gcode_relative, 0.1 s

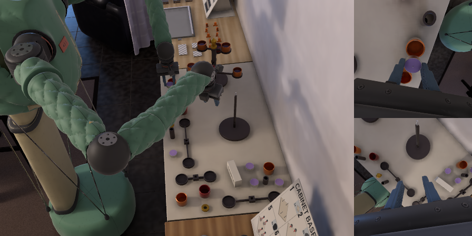R 752 -231 318, 17 28 -95, 85 -53 -1, 41. L 578 183 79, 0 0 -100, -100 0 0, 36. Base. Camera 634 -1354 1397, -2 70 -72, 100 -6 -8

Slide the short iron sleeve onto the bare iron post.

T1 G91 G1 X13.3 Y-13.2 Z-14.9 A1.2 B-0.8 C-2.2 S41.2
T2 G91 G1 X0.0 Y0.0 Z0.0 A0.0 B0.0 C0.0 S0.0
